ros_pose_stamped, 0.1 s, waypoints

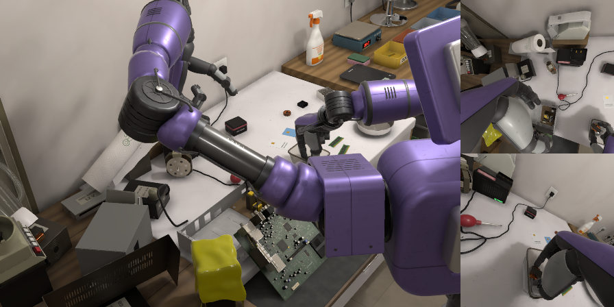R 723 301 36, 0 0 -100, 96 27 0, 23, tips 26 47 217, 27 116 219, 12 76 118, -17 73 105, -39 71 95. L 608 624 362, -10 -71 -70, 12 -70 70, 104, tips 26 -17 218, 42 -147 220, 11 -147 219, -17 -71 116, -38 -69 105. Camera -894 619 1236, 82 -2 -58, -6 -100 -5
right_pose: {position: {x: 0.7232, y: 0.3008, z: 0.0362}, orientation: {x: 0.606, y: 0.796, z: -0.001, w: 0.002}}
right_gripper: {position: 0.0228}
right_thumb: {thumb_x: 0.0262, thumb_y: 0.0472, thumb_z: 0.2175}
right_index: {index_x: 0.0268, index_y: 0.1162, index_z: 0.2195}
right_middle: {middle_x: 0.0117, middle_y: 0.0764, middle_z: 0.1177}
right_ring: {ring_x: -0.0172, ring_y: 0.0733, ring_z: 0.1053}
right_little: {little_x: -0.0389, little_y: 0.0709, little_z: 0.0952}
left_pose: {position: {x: 0.6077, y: 0.6239, z: 0.3615}, orientation: {x: 0.921, y: 0.037, z: -0.069, w: 0.383}}
left_gripper: {position: 0.1040}
left_thumb: {thumb_x: 0.0260, thumb_y: -0.0168, thumb_z: 0.2178}
left_index: {index_x: 0.0418, index_y: -0.1468, index_z: 0.2196}
left_middle: {middle_x: 0.0108, middle_y: -0.1471, middle_z: 0.2191}
left_ring: {ring_x: -0.0170, ring_y: -0.0706, ring_z: 0.1156}
left_little: {little_x: -0.0376, little_y: -0.0689, little_z: 0.1045}

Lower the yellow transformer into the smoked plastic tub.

right_pose: {position: {x: 0.7234, y: 0.3015, z: 0.0363}, orientation: {x: 0.606, y: 0.796, z: -0.001, w: 0.002}}
right_gripper: {position: 0.0225}
right_thumb: {thumb_x: 0.0264, thumb_y: 0.0472, thumb_z: 0.2174}
right_index: {index_x: 0.0268, index_y: 0.1160, index_z: 0.2194}
right_middle: {middle_x: 0.0112, middle_y: 0.0768, middle_z: 0.1225}
right_ring: {ring_x: -0.0178, ring_y: 0.0731, ring_z: 0.1087}
right_little: {little_x: -0.0385, little_y: 0.0707, little_z: 0.0977}
left_pose: {position: {x: 0.6076, y: 0.6240, z: 0.3615}, orientation: {x: 0.920, y: 0.038, z: -0.069, w: 0.384}}
left_gripper: {position: 0.1037}
left_index: {index_x: 0.0418, index_y: -0.1470, index_z: 0.2197}
left_middle: {middle_x: 0.0108, middle_y: -0.1476, middle_z: 0.2192}
left_little: {little_x: -0.0371, little_y: -0.0689, little_z: 0.1037}
